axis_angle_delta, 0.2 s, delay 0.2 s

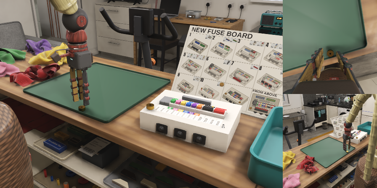R 426 20 56, -1 0 -100, 0 -100 0, 42. Base. Camera 24 -811 480, 58 70 -42, 77 -63 0

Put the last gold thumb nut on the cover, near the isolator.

position: 0.1 -0.1 -2.9; rotation: 0.29 -0.96 0.00 0.5; gripper: 1.2
base: 0.0 0.0 0.0
